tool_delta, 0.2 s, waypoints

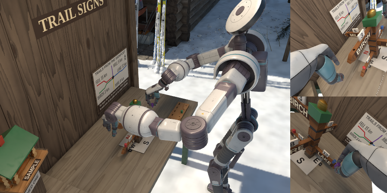R 21 1120 1585, 1 100 0, -98 1 21, 3, tips 21 42 153, 24 74 155, 9 56 79. L -234 1060 1219, -1 100 -1, 57 0 -82, 22, tips 21 -29 153, 22 -88 155, 9 -55 92. Base. Camera 1347, -2 56 83, 100 3 0

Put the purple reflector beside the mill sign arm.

R523547472499500493497t501513497i502487496m500500500 L500500501500500500500t500500500i499500500m500500500 B500500500
